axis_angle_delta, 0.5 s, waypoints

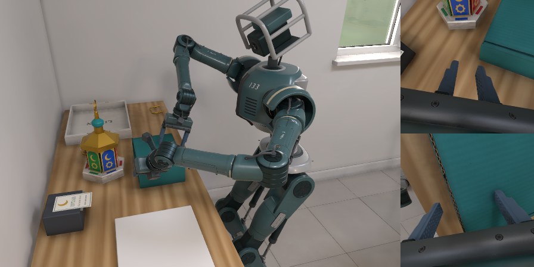R 427 -51 86, 32 2 -95, 95 5 32, 88. L 566 208 124, 37 -64 -67, -93 -30 -23, 30. Base. Camera 572 1170 754, -19 -87 -45, -98 21 0

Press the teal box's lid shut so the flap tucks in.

right position: -0.1 -0.1 0.0; rotation: -0.12 0.99 -0.05 0.3; gripper: 8.8
left position: 6.0 2.1 -0.4; rotation: 0.86 -0.49 0.15 21.4
base: 0.0 0.0 0.0
